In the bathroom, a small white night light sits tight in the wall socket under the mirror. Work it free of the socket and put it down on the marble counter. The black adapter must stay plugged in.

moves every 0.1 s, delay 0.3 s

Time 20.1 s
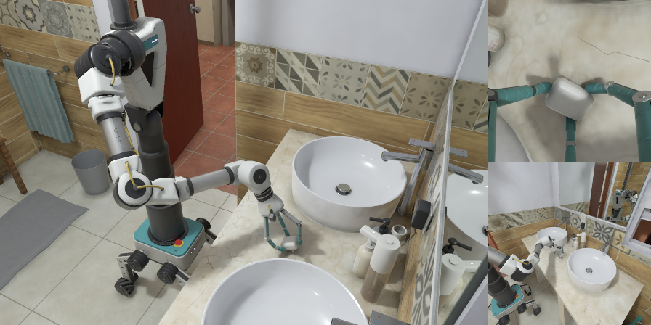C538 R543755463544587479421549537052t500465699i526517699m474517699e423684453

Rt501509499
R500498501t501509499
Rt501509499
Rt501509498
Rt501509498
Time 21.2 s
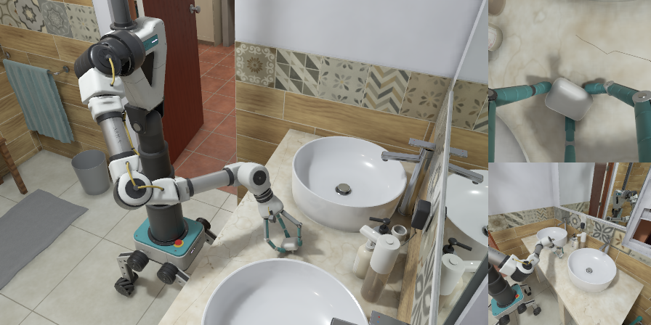C538 R543756463544587480421549537054t500464698i527517700m473517699e423685453

Rt500497500i502502500m498502500
Rt500493500i510505499m491505500
Rt500495500i509504499m492504500
Rt500498501i506502500m494502500
Rt500500501
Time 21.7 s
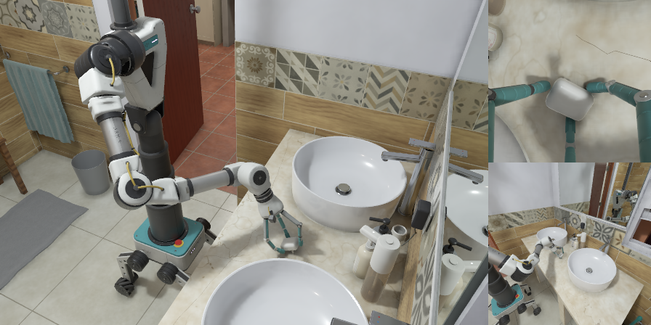C538 R543756463544587480421549537064t500460699i531520700m469520699e423685453

R498496502t500498500i502500500m498500500
R496491503t500499500i500499500m499500500
R491483505t500494500i505503500m495503500
R487473508t500490500i509506500m490506500
R482462510t500487500i511507500m488507500
R480451511
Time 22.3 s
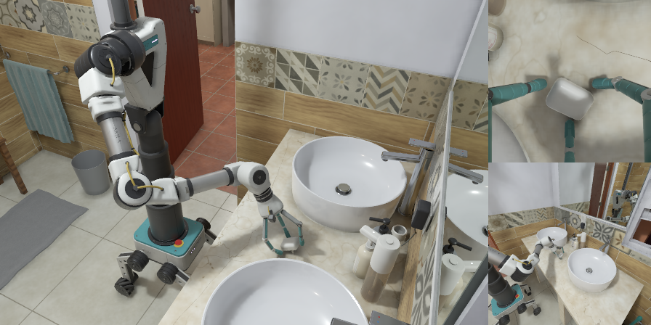C538 R542755463544587479421549537076t500456699i538522700m462522699e422684452

R479443512i504502500
R481439510
R484442509500500501500
R487449507
R490460506
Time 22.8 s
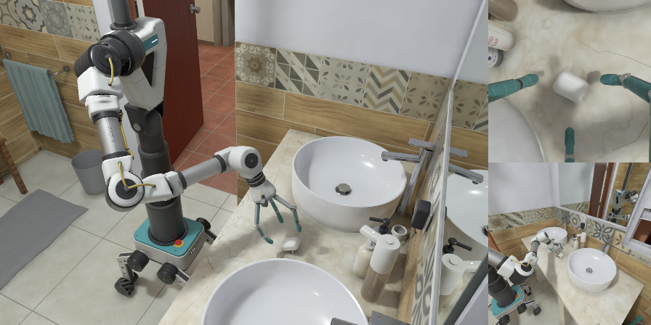C538 R535737467545587479421549536103t500442699i550529700m450529699e418679446

R493470505
R496480504
R498489503
hold
hold
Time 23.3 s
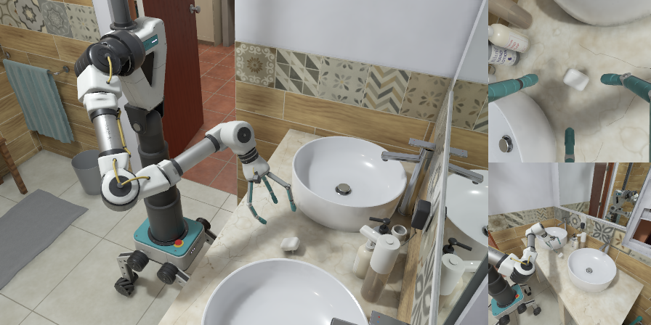C538 R530719469544587479421549537103t500442699i550529700m450529699e419674442

hold
hold
hold
hold
hold
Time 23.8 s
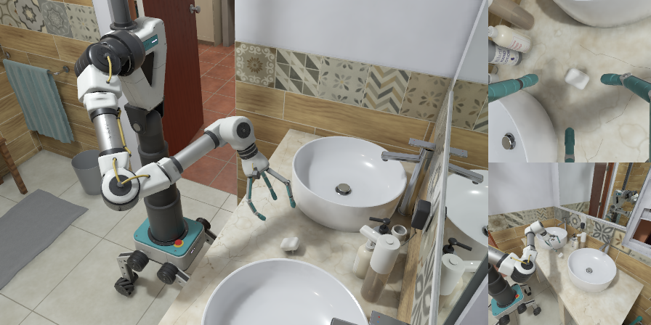C538 R529717469544587480421548537103t500442699i550529700m450529699e419674442

hold
hold
hold
hold
hold
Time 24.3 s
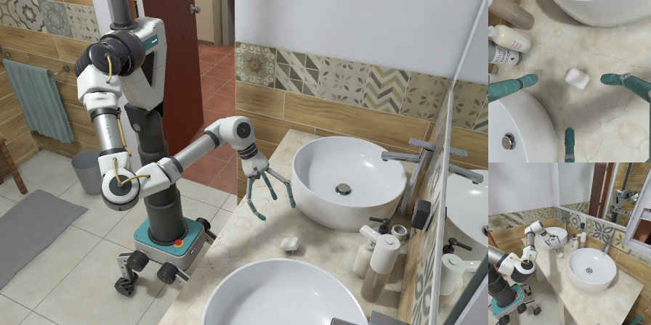C538 R529717469544587480421548537103t500442699i550529700m450529699e419674442

done
